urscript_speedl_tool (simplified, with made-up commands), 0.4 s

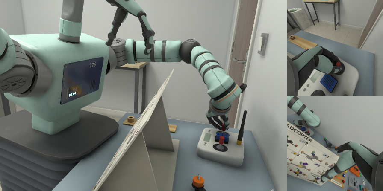R -32 45 476, -8 100 4, 90 8 -43, 81, tips 13 -10 103, 18 89 104, 3 90 105. L 296 333 682, 60 80 11, 53 -29 -80, 8, tips 12 -28 104, 20 -47 105, 5 -51 105. Base. Camera 402, 1 32 95, 100 -4 0

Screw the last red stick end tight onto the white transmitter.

right: speedl(in_tool([0.000, 0.000, 0.000, 0.00, 0.00, 0.00]), a=5)
right: rq_move(0)
right: set_thumb([0.000, 0.000, 0.000])
right: set_index([0.000, 0.000, 0.000])
right: set_middle([0.000, 0.000, 0.000])
left: speedl(in_tool([-0.001, -0.003, 0.001, -0.23, -0.13, 0.33]), a=5)
left: rq_move(255)
left: set_thumb([0.002, -0.006, -0.005])
left: set_index([-0.001, 0.005, -0.004])
left: set_middle([0.000, 0.006, -0.004])
set_base([0.000, 0.000, 0.000])
